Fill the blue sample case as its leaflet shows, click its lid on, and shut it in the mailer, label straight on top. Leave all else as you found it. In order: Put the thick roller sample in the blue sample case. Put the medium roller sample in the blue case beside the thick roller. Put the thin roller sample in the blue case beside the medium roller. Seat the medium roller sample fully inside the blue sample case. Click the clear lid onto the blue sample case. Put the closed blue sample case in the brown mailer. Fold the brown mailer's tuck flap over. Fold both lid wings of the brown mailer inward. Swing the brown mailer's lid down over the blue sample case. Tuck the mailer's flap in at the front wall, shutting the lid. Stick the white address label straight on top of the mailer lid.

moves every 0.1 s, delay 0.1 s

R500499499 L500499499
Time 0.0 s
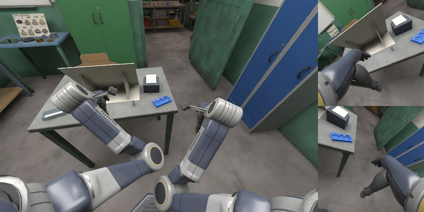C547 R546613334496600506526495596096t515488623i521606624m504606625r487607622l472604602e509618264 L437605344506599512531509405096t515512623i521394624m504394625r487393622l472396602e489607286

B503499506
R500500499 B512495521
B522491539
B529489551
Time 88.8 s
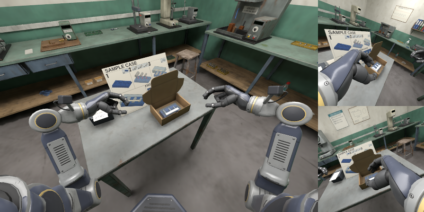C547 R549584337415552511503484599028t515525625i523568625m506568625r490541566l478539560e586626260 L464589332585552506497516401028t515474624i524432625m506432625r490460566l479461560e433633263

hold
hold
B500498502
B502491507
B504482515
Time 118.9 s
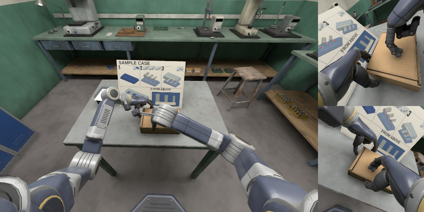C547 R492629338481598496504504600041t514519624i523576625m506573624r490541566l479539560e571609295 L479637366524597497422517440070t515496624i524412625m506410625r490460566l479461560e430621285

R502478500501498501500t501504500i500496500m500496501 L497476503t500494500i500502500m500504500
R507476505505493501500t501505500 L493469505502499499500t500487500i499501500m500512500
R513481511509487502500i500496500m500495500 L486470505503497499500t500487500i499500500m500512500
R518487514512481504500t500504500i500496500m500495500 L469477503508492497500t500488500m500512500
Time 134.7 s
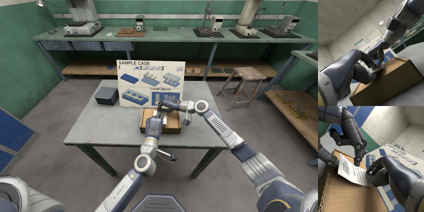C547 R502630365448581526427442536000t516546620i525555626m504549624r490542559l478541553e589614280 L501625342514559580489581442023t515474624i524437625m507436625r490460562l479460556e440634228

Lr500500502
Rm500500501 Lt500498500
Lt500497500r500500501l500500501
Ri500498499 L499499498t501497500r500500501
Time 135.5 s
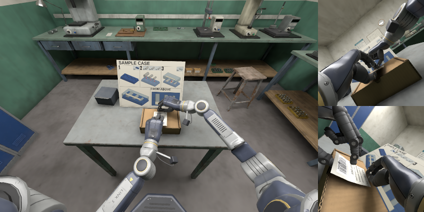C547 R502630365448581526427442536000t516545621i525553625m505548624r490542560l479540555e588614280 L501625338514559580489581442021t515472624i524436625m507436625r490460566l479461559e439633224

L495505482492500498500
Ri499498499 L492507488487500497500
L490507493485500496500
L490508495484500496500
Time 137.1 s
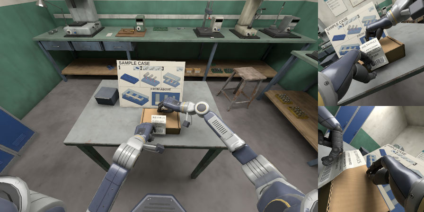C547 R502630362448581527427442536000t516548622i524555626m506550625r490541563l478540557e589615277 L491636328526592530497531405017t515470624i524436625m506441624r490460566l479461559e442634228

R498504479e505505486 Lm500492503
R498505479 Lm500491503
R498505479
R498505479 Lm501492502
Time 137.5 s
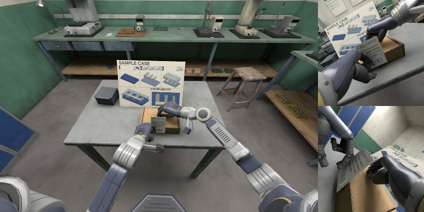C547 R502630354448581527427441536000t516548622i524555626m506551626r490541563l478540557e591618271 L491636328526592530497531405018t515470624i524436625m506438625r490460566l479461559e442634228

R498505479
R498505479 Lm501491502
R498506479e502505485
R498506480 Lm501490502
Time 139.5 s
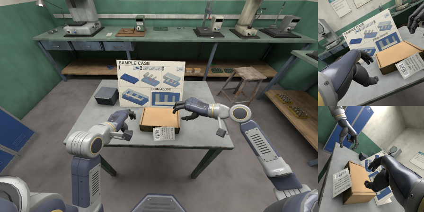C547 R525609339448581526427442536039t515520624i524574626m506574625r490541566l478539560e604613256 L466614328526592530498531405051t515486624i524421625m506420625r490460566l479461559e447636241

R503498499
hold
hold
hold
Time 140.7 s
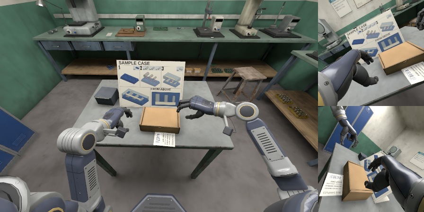C547 R528607339448582526427442536040t515519624i524574626m506574625r490541566l478539560e605612256 L463611329526592529498531405051t515486624i524421625m506420625r490460566l479461559e447636245

hold
L501502509499506500500t500509500i499491500m500491500
L502504519499512501500t500510500i499490500m500490500
L503505526499515502500
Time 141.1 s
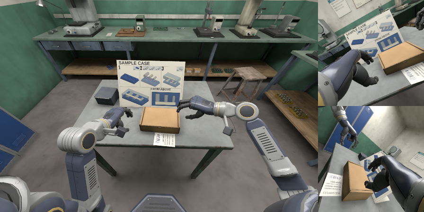C547 R528607339448582526427442536040t515519624i524574626m506574625r490541566l478539560e605612256 L464611329527592529496531405051t515486624i524421625m506420625r490460566l479461559e447636248

L503505528499517503500
L503505529499518503500t500501500
L504505529499518503500
L504506528499518503500
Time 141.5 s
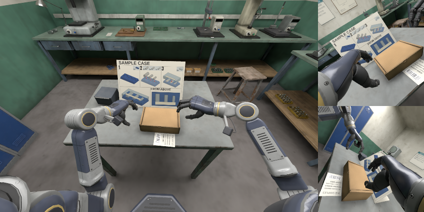C547 R528607339448582526427442536040t515519624i524574626m506574625r490541566l478539560e605612256 L465614342529594519469528409070t515496624i523411625m507411625r490460566l479461559e446634262

L504506528499518502500
L504505529499518502500
L504505529499518503500
L504506529499518503500
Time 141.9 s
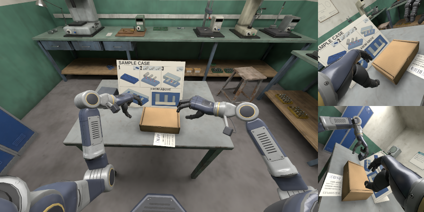C547 R528607339448582526427442536040t515519624i524574626m506574625r490541566l478539560e605612256 L467617355529595508444524421070t515496624i523411625m507411625r490460566l479461559e443628277

L505507528499517503500
L508511527499516502500
L511515524499514502500
L515519516500509501500
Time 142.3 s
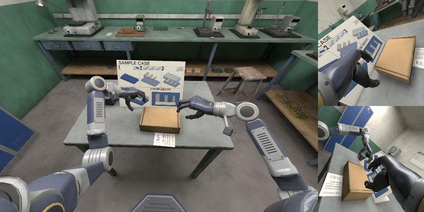C547 R528607339448582526427442536040t515519624i524574626m506574625r490541566l478539560e605612255 L470621367526597498424519438070t515496624i523411625m507411625r490460566l479461559e441619291

L517522508
L515523502
L511521498
L506518496500500500500
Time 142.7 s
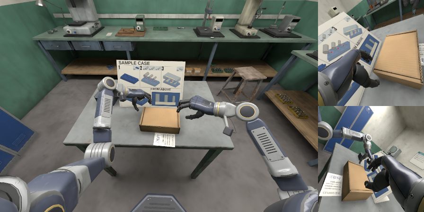C547 R528607339448582526427442536040t515519624i524574626m506574625r490541566l478539560e605612255 L476629372525597496419518444070t515496624i523411625m507411625r490460566l479461559e443618293

L503515495
L501509493
L499503491
L499500491
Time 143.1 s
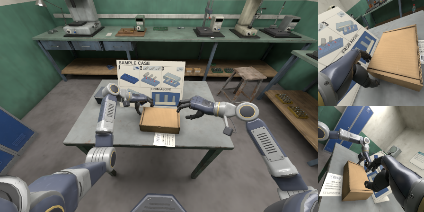C547 R528607339448582526427442536040t515519624i524574626m506574625r490541566l478539560e605612255 L479637370525597495419518444070t515496624i523411625m507411625r490460566l479461559e443620290

L499500491i501500500
L499500493
Li502502501
hold
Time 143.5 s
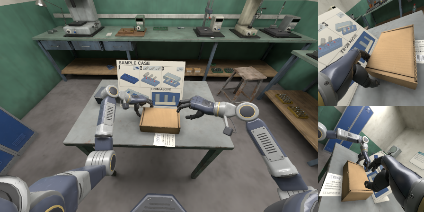C547 R528607339448582526427442536040t515519624i524574626m506574625r490541566l478539560e605612255 L478637368525597496419519444072t515496624i522408625m507411625r490460566l479461559e443622287

Li503505501
hold
Li503506500
Li503507500
hold
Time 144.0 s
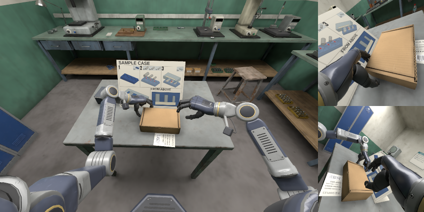C547 R528607339448582526427442536040t515519624i524574626m506574625r490541566l478539560e605612255 L478637368525597496420519443072t515496624i523408625m507411625r490460566l479461559e443622287

hold
hold
hold
R498501501500504498500t500508500i500494500m500492500 L498488501i500500501
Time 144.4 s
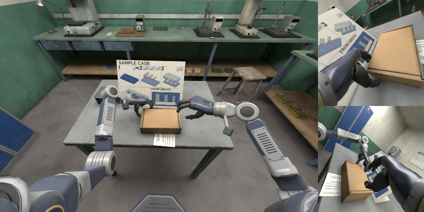C547 R528607339448582526427442536040t515519624i524574626m506574625r490541566l478539560e605612255 L478637367525597496419518444069t515496624i525414625m507411625r490460566l479461559e443622287

R496503501500510496500t500510500m500490500 L496477502i499499500
R494504502500516495500t500504500i500494500m500495500 L494470502502500499500i499498500
R493504503500521494500t500503500i500495500m500496500 L491468499504500498500t500495500i499503499m500504500
R493502504501522493500t500499500i500499500m500499500e503496503 L486470490508501494500t500487500i499512500m500512500
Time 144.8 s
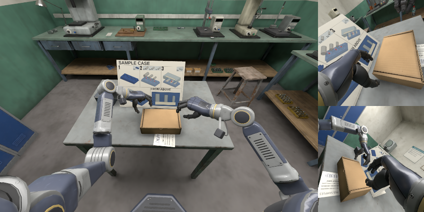C547 R527609341459585534431447549025t515527624i524568626m506567625r490541566l478539560e605612254 L477627368526597497419520445070t515496624i524412625m507411625r490460566l479461559e443620290

R493499504502523493500t501511497i499494498m500494498r500500499l501500499e494504509 L481474481513501489500t500487500i499512500m500512500
R494497504502524494500t500502500i500498500m500499500r500500501l501500500 L477478476516501487500t500488500i500512500m500512500
R495496505503526494500t501513497i499492498m500494498r500500499l501500499 L476480474517502486500t500490500i500505500m500510500
R497497504504527494500t500495502i500501501m500502501r500500501l500500501 L479484478515502488500t500497500i500505500m500505500
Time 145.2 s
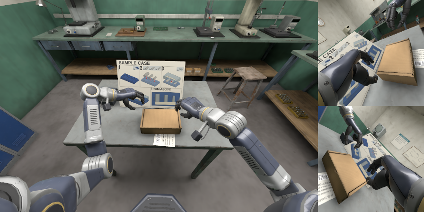C547 R525609343481587546447451570016t515532623i524563625m506563624r490541566l479539559e602615257 L469616361540590516423543452041t515481624i524427625m506425625r490460566l479461559e441624284

R498498502504527494500t500496502 L485489484511501491500t500498500i500503500m500504500
R498500500505527494500 L492494490506501495500i500501500m500501500
R498503497507526494500 Lt501485497i499507499m500508498r500500498l500499499
R499507493509526494500l500500499e470511506 Lt500499500i500501500m500501500r499500500l500499500
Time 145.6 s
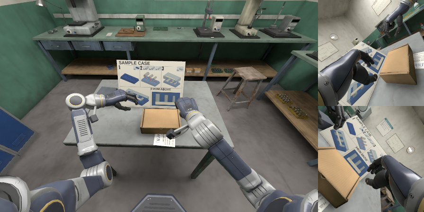C547 R525608345508583555474449582020t515529625i523564625m506564625r490541566l479539560e586624264 L464612356550582528428558461033t515478624i524430625m506430625r490460566l479461559e441628277

R499511489511525494500e474510501 Lt501486497i499508498m500507498r500500499l500499499
R498514486512523495500e478510495 Lt499505501i500497500m500497501r500500501l500500501
R498516484513520496500e481509492
R499514486512516497500 Li501495501
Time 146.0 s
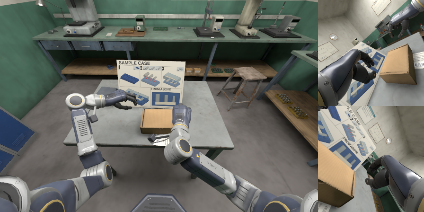C547 R525613340534572560499436577020t515529625i523564626m506564625r490541566l479539559e574629264 L464612356550582528428557461022t515470623i523434624m507434624r490460565l479461559e441628277

R499511490509512497500
R500506494505507498500
hold
hold
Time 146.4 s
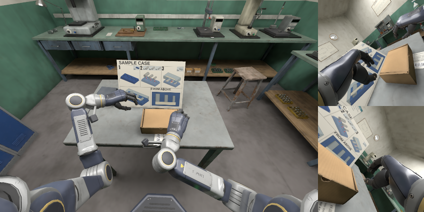C547 R525616337545564563507427568020t515529625i523564626m506564625r490541566l479539559e570631262 L464612356550582527428557461030t515475624i524431625m507431625r490459566l479461559e441628277

R501500499
hold
L500499499
hold
L501498499
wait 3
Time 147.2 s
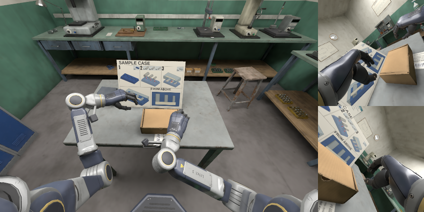C547 R526616337545564562507428569020t515529625i523564626m506564625r490541566l479539559e570631262 L464611356550582527428557461030t515475624i524431625m507431625r490459566l479461559e441628277

B497501500
B487502501
B472504503
B458506504
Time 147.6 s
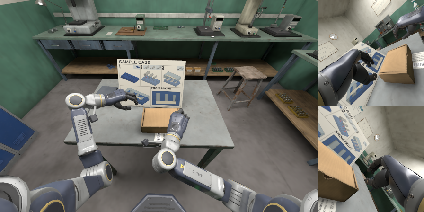C547 R525617336545564562507428569020t515529625i523564626m506564625r490541566l479539559e569631260 L464612355550582527428557460030t515475624i524431625m506431625r490459566l479461559e441628275

B451507504
B452507504
B460506503
B473504502
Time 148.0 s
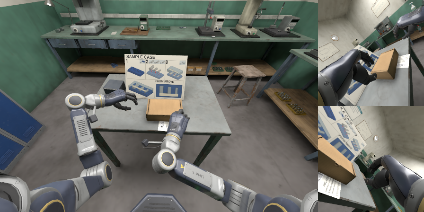C547 R526616337545563563507427568020t515529625i523564626m506564625r490541566l479539559e570631266 L464611356550582528428558461030t515475624i524431625m506431625r490459566l479461559e442629281

hold
hold
R502504503 B500500500
R501512501
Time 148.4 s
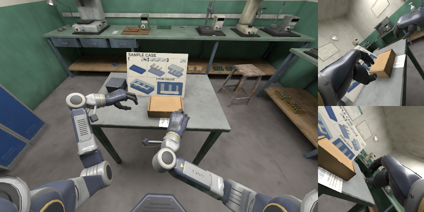C547 R526617337545564562507428569020t515529625i523564626m506564625r490541566l479539559e570631262 L464612356550582527428557460030t515475624i524431625m506431625r490459566l479461559e441628277

R500520497
R500529498
R501537503
R501540504499500501500
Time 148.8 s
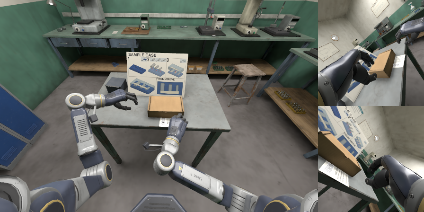C547 R526627338545564562507428569020t515529625i523564626m506564625r490541566l479539559e571632258 L464611356550582528428557461030t515475624i524431625m506431625r490459566l479461559e441628278

R501538503
R501531502
R501524503
R501518505
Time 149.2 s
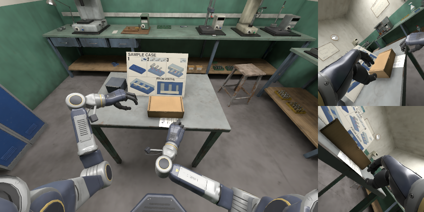C547 R526641339545564562508428569020t515529625i523564626m506564625r490541566l479539559e573632256 L464611356550582527428557461030t515475624i524431625m506431625r490459566l479461559e441628277

R500514505
R500508503
R500503501
hold
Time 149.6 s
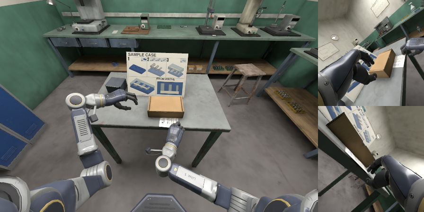C547 R526648342545564562508428569020t515529625i523564626m506564625r490541566l479539559e572632256 L464611356550582527428557461030t515475624i524431625m506431625r490459566l479461559e441628277

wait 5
R501499499
hold
hold
R501500499
hold
hold
R500498504
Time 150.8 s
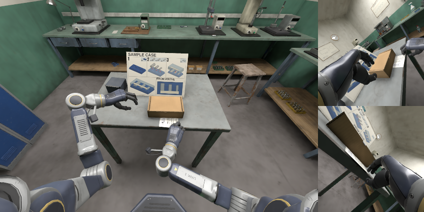C547 R526648342545565562508428569020t515529625i523564626m506564625r490541566l479539559e572632256 L464611356550582527428557461030t515475624i524431625m506431625r490459566l479461559e441628277

R500497508
R500497509
R500496507
R500495504
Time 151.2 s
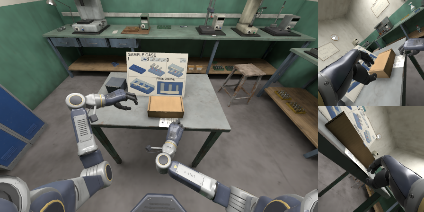C547 R526647345545565562508428569020t515529625i523564626m506564625r490541566l479539559e571632257 L464611356550582527428557461030t515475624i524431625m506431625r490459566l479461559e441628277

R500494501
R500493500
R501493500t500502499
R501493500
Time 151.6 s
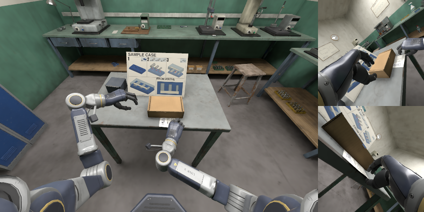C547 R526646346545565562508428569022t515527625i523564626m506564625r490541566l479539559e571632258 L464611356550582527428557461030t515475624i524431625m506431625r490459566l479461559e441628277

R500494501t500503499
R499495502t499503499
R499496503t500504499
R499497504
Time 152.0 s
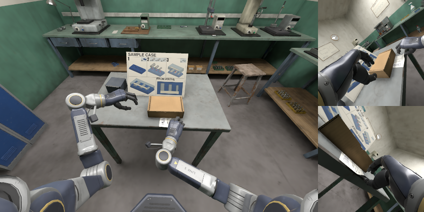C547 R526643347545565562508428569022t514527625i523564626m506564625r490541566l479539559e571632259 L464611356550582528428557461030t515475624i524431625m506431625r490459566l479461559e441628277

R498498505
R498499506t503504499
R497500506
R498501504t505502500
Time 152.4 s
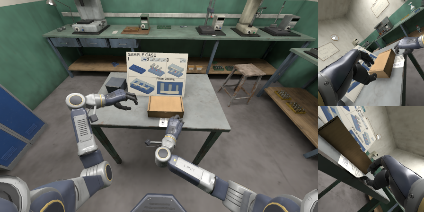C547 R525642350545564562508428569019t511530624i523564626m506564625r490541566l479539559e570631261 L464611356550582528428557461030t515475624i524431625m506431625r490459566l479461559e441628277

Rt506500501
R498501499t507499501
Rt507498501
Rt508497501
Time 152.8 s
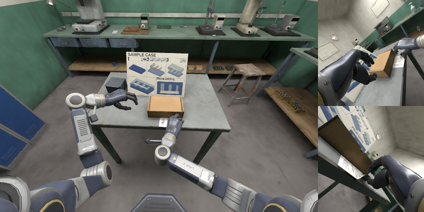C547 R525642351545564562508428569016t512533623i523564626m506564625r490541566l479539559e569631262 L464611356550582528428557461030t515475624i524431625m506431625r490459566l479461559e441628277

Rt508496501
hold
Rt507495501
Rt504497501i500495500m500496500
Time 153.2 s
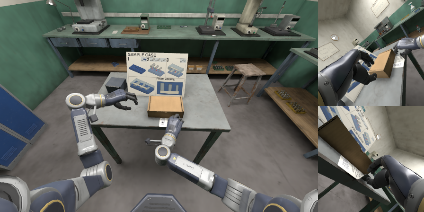C547 R525642351545564562508428569017t514532624i523564626m506564625r490541566l479539559e569631263 L464611356550582528428557461030t515475624i524431625m506431625r490459566l479461559e441628277

R497502498497499501500t501498501m500495500
R496503497494499501500t500498501i500494500m500495500
R496503497493500501500i500494500m500495500
R497503497493500501500i500494500m500495500
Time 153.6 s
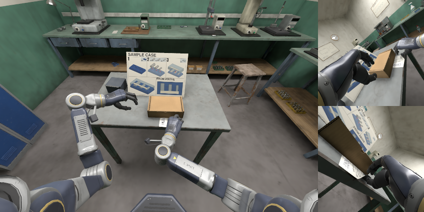C547 R525642350544567559508431572013t513531624i524559626m506560625r490541566l479539559e569631263 L464611356550582527428557461030t515475624i524431625m506431625r490459566l479461559e441628277

R498503497493500501500i500494500m500495500
R498503497492500501500t503499500i500495499m500495500
R497503498493500501500m500495500
R497502497494500501500t503506499i499497499m500499499r500500499
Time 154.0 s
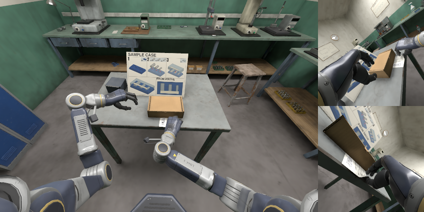C547 R524643349544574552509439579007t512531624i524552626m506554625r490541566l479539559e568631264 L464611356550582527428557461030t515475624i524431625m506431625r490459566l479461559e441628277

R499501497496500501500t503509498i499496499m500498498r500500497l500500498
Rt503514497i498494498m499496497l501500497
Rt501507498i499496498m500498499r500500497
R500500499t501506499i499494498m500498500r500500497l501501497
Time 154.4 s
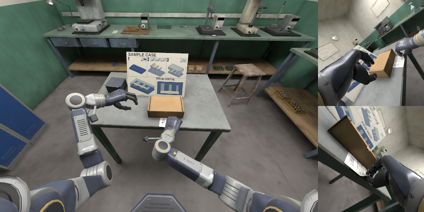C547 R523644348543577547509444582000t515538623i523550625m506550624r490541564l479539558e568631264 L464611356550582527428557461030t515475624i524431625m506431625r490459566l479461559e441628277

Rm500498499r500500497
Ri498493497r500500497l500500498
Rt501508497i498492497m500497498r500500497l500500498
Rt501510497l500500498
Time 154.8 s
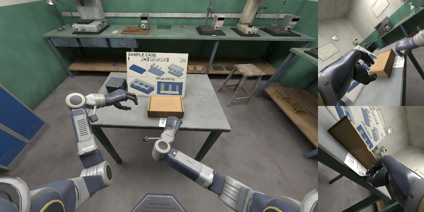C547 R523644348543577547510444582000t515538624i524550625m506550623r490541560l479540555e567631265 L464611356550582528428557461030t515475624i524431625m506431625r490459566l479461559e441628277

Rt501513495i497491496m499496498r500501497l500501498
R500498498t501515494i496489495m499495498l500501498
R500496498t501516494
R499494497i497488495m500494497r499501499l500501499
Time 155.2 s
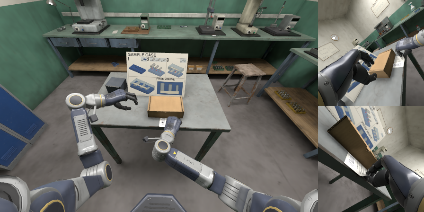C547 R523644348543577547510444582000t515538623i523550625m506549623r490541557l479541552e567631265 L464611356550582527428557461030t515475624i524431625m506431625r490459566l479461559e441628277

R499493495
R499492494t501516494m499493497r499501499
R498491494t501517494r500501499
R498491494
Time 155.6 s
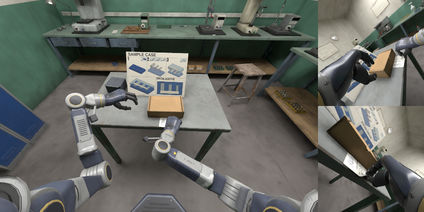C547 R523643347543577547510445583000t516538624i524549625m506549624r490542556l478542551e567631264 L464611355550582527428557460030t515475624i524431625m506431625r490459566l479461559e441628276

hold
Rt499518492
hold
hold
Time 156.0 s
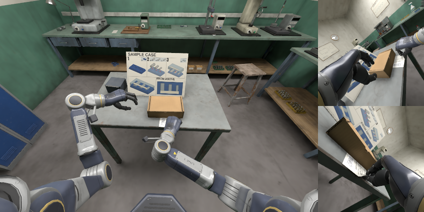C547 R523642347543577547510445583000t517538624i523549625m505548624r490543556l478542551e567631264 L464611355550582527428557461030t515475624i524431625m506431625r490459566l479461559e441628276

Rt498518493
hold
hold
hold
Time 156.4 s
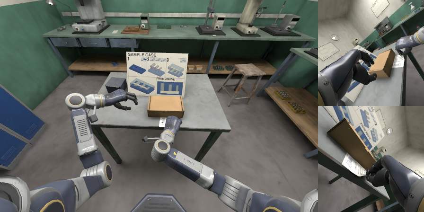C547 R522641347543577547509444582000t516538624i524549625m505548624r490543556l478542551e567631265 L464611356550582527428557461030t515475624i524431625m506431625r490459566l479461559e441628277

L509508498503502503500
Rt498516493 L518518498506505506500
L524525497508508509500
Ri496488495m500494497 L528530498509509510500
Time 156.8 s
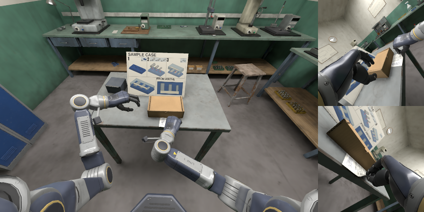C547 R522641347543577547509444582000t515539624i524549625m505548624r490543556l478542551e567631265 L468615356548583529424556466030t515475624i524431625m506431625r490459566l479461559e442629275

L530532498510509511500
L530532497510509511500
Rt499513495i499489495m500495497 L529529498509508510500
R501499499t499511496i500491496m500497498 L528525500508506508500
